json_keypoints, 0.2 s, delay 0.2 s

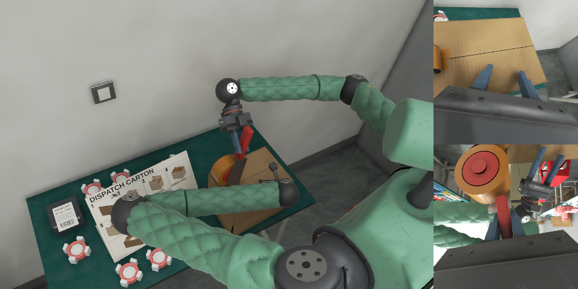R 574 -12 432, -76 22 -62, -8 -97 -24, 22. L 505 -117 236, 63 -35 -69, -49 -87 0, 55. Base. Camera 5 567 1375, 51 -41 -75, -59 -81 5
{"right": {"points": [664.5, -37.5, 506.2, 575.2, 8.7, 437.4, 571.9, -31.7, 427.3]}, "left": {"points": [429.6, -75.0, 318.9, 487.2, -149.8, 236.0, 523.6, -84.4, 235.9]}, "base": [0.0, 0.0, 0.000]}

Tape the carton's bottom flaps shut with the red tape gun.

{"right": {"points": [660.9, -103.4, 496.5, 570.7, -59.9, 429.6, 569.1, -78.5, 422.6]}, "left": {"points": [426.4, -74.3, 306.3, 483.9, -149.1, 223.2, 520.2, -83.6, 223.2]}, "base": [0.0, 0.1, 0.000]}
